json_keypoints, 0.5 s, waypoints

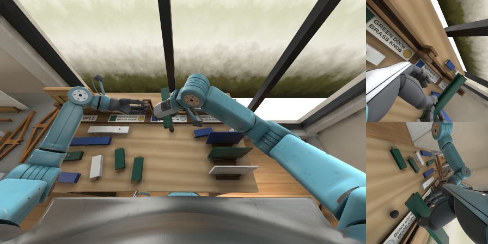R 445 68 154, 43 0 -90, -11 99 -6, 30, tips 15 23 124, 24 67 125, 8 70 125. L 500 177 156, 5 -100 1, -24 0 97, 34, tips 15 -22 124, 24 -71 125, 6 -71 125. Base. Head 0 56. Camera 132 0 571, 56 0 -83, 0 -100 0
{"right": {"points": [393.8, 68.1, 262.8, 447.8, 42.8, 155.7, 442.1, 92.7, 152.8], "thumb": [15.3, 23.1, 124.2], "index": [24.3, 67.2, 124.8], "middle": [7.9, 69.7, 125.3]}, "left": {"points": [493.8, 296.9, 155.2, 493.8, 177.0, 182.3, 506.6, 177.2, 130.2], "thumb": [15.1, -22.5, 124.0], "index": [23.8, -71.2, 125.3], "middle": [6.3, -71.0, 125.4]}, "base": [0.0, 0.0, 0.000], "head": [0.000, 0.978]}

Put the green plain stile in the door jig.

{"right": {"points": [393.9, 67.9, 262.8, 447.2, 49.8, 155.3, 443.1, 85.4, 153.3], "thumb": [19.5, 64.0, 107.1], "index": [21.5, 48.8, 119.0], "middle": [5.8, 48.8, 116.3]}, "left": {"points": [494.6, 228.0, 141.4, 505.5, 110.8, 176.8, 511.9, 107.6, 123.9], "thumb": [15.2, -22.2, 124.0], "index": [24.0, -70.8, 125.6], "middle": [6.3, -71.8, 125.0]}, "base": [0.1, 0.0, 0.000]}
